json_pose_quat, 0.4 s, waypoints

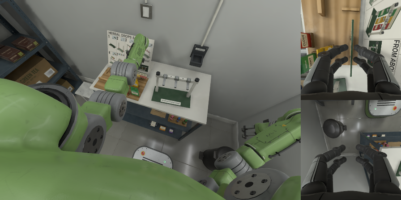R 399 -463 151, 0 0 -100, 0 100 0, 25, tips 18 -20 147, 18 20 147, -18 21 147, -18 -20 146. L 682 349 132, 1 26 -96, 100 0 1, 13, tips 18 14 147, 18 -14 146, -18 -15 146, -18 14 147. Base. Head 19 61. Camera 96 21 794, 46 16 -87, 33 -94 0
{"right": {"position": [0.399, -0.463, 0.151], "rotation": [0.001, -0.002, -1.000, 0.002], "gripper": 0.025, "thumb": [0.018, -0.020, 0.147], "index": [0.018, 0.020, 0.147], "middle": [-0.018, 0.021, 0.147], "ring": [-0.018, -0.020, 0.146]}, "left": {"position": [0.682, 0.349, 0.132], "rotation": [0.091, -0.700, -0.702, -0.097], "gripper": 0.013, "thumb": [0.018, 0.014, 0.147], "index": [0.018, -0.014, 0.146], "middle": [-0.018, -0.015, 0.146], "ring": [-0.018, 0.014, 0.147]}, "base": [0.000, 0.000, 0.000], "head": [0.334, 1.061]}

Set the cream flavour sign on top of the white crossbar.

{"right": {"position": [0.401, -0.466, 0.149], "rotation": [0.002, -0.002, -1.000, 0.001], "thumb": [0.018, -0.020, 0.146], "index": [0.018, 0.021, 0.147], "ring": [-0.018, -0.020, 0.147]}, "left": {"position": [0.683, 0.347, 0.132], "rotation": [0.093, -0.700, -0.702, -0.098], "thumb": [0.018, 0.014, 0.146], "ring": [-0.018, 0.015, 0.146]}, "base": [0.000, 0.002, 0.001]}
